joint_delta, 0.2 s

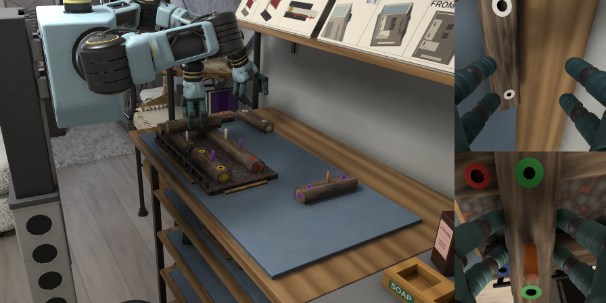R joints 98 -11 -108 81 -78 73 4, 368 129 90, -1 -1 -100, -9 -100 1, 37, tips 18 -27 129, 19 26 130, -19 26 130, -19 -26 130. L joints 99 40 -112 88 -106 59 64, 619 209 120, 43 4 -90, 89 13 44, 56, tips 19 37 131, 19 -36 131, -19 -36 131, -19 36 131. Torso joints 746. Base. Camera -53 -1084 572, 37 83 -41, 92 -40 1

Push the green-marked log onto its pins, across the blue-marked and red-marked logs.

R498498497499498499500485t500526491i500461481m500461481r500539481 L495495502486515502486501t500500500i500500500m500500500r500500500 B500500500
